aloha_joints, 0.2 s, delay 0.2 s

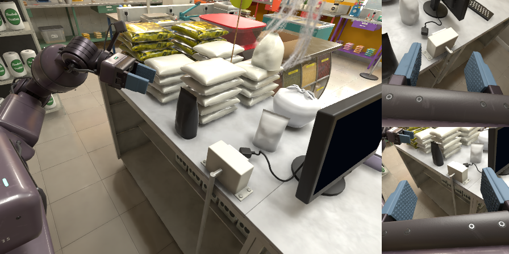R joints 23 79 70 140 -63 63 23, 331 -287 393, 66 74 -7, 75 -66 4, 94. L joints 42 85 17 135 -87 51 28, 510 231 305, 68 -68 -28, -69 -72 8, 64. Torso joints 186. Camera 288 -226 548, 51 60 -62, 79 -61 6
[0.725, 1.478, 0.298, 2.360, -1.523, 0.897, 0.486, 0.68, 0.407, 1.371, 1.225, 2.447, -1.091, 1.096, 0.408, 1.00, 0.186]

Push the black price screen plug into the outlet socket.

[1.113, 1.374, -0.213, 2.228, -1.678, 1.036, 0.490, 0.68, 0.407, 1.369, 1.223, 2.446, -1.091, 1.096, 0.405, 1.00, 0.186]
